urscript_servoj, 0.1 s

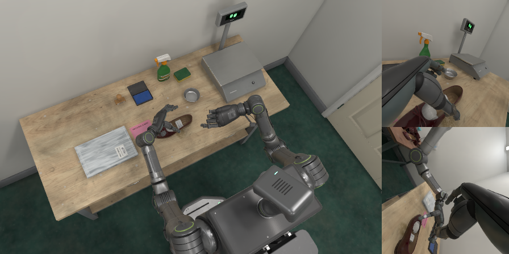R joints 18 19 127 77 -85 -65, 525 -118 267, 50 45 -74, -24 89 38, 49, tips 17 9 148, 18 101 149, 8 52 88, -12 48 78, -25 47 71. L joints 24 -1 82 58 -64 -5, 665 -20 112, -15 -79 -60, -92 33 -21, 114, tips 18 13 147, 25 -124 148, 5 -122 150, -15 -118 146, -34 -117 125. Torso joints 814. Camera 109 370 1584, 30 -27 -91, -48 -87 10
servoj([0.3226, 0.3305, 2.2161, 1.3356, -1.4785, -1.1387]) # right
rq_move(145) # right
set_thumb([0.017, 0.009, 0.148]) # right
set_index([0.018, 0.101, 0.149]) # right
set_middle([0.008, 0.052, 0.088]) # right
set_ring([-0.012, 0.048, 0.078]) # right
set_little([-0.025, 0.047, 0.071]) # right
servoj([0.4248, -0.0245, 1.4287, 1.0126, -1.1252, -0.0943]) # left
rq_move(0) # left
set_thumb([0.018, 0.013, 0.147]) # left
set_index([0.025, -0.124, 0.148]) # left
set_middle([0.005, -0.122, 0.150]) # left
set_ring([-0.015, -0.118, 0.146]) # left
set_little([-0.034, -0.117, 0.125]) # left
set_torso([0.814])

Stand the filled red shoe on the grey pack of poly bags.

set_thumb([0.017, 0.010, 0.148]) # right
set_little([-0.025, 0.047, 0.070]) # right
servoj([0.4223, -0.0263, 1.4269, 1.0095, -1.1202, -0.0953]) # left
set_thumb([0.018, 0.010, 0.147]) # left
set_index([0.025, -0.121, 0.149]) # left
set_middle([0.005, -0.122, 0.149]) # left
set_ring([-0.015, -0.121, 0.145]) # left
set_little([-0.033, -0.120, 0.123]) # left
